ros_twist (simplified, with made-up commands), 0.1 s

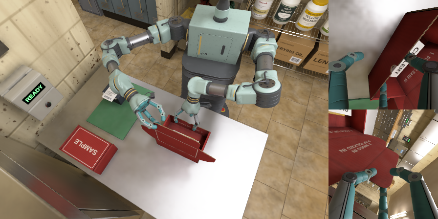R 596 -133 286, 44 86 -24, 17 18 97, 35, tips 0 -26 147, 22 13 147, -22 12 146. L 453 -38 68, 34 -5 -94, 60 78 17, 100, tips 0 58 146, 50 -29 147, -50 -29 147. Base. Camera 877 39 985, -44 -21 -88, -32 95 -7

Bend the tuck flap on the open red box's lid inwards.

right_twist: {linear: {x: -0.067, y: 0.005, z: -0.041}, angular: {x: -0.70, y: -1.50, z: 0.40}}
right_gripper: {position: 0.036}
right_thumb: {thumb_x: 0.000, thumb_y: 0.000, thumb_z: 0.000}
right_index: {index_x: 0.000, index_y: 0.000, index_z: 0.000}
right_middle: {middle_x: 0.000, middle_y: 0.000, middle_z: 0.000}
left_twist: {linear: {x: 0.000, y: 0.000, z: 0.000}, angular: {x: 0.00, y: 0.00, z: 0.00}}
left_gripper: {position: 0.100}
left_thumb: {thumb_x: 0.000, thumb_y: 0.000, thumb_z: 0.000}
left_index: {index_x: 0.000, index_y: 0.000, index_z: 0.000}
left_middle: {middle_x: 0.000, middle_y: 0.000, middle_z: 0.000}
cmd_vel: {linear: {x: 0.000, y: 0.000}, angular: {z: 0.00}}
